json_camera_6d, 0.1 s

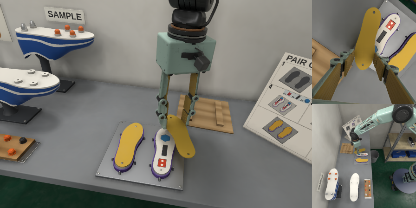R 56 41 605, -6 83 55, -95 12 -29, 58. Camera 453, 7 -82 -56
{"arm": {"position": [0.056, 0.041, 0.605], "rotation": [0.306, 0.542, -0.783, -0.950, 0.121, -0.288], "gripper": 0.058}}

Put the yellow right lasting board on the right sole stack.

{"arm": {"position": [0.040, 0.055, 0.596], "rotation": [0.033, 0.549, -0.835, -0.997, -0.045, -0.069], "gripper": 0.050}}
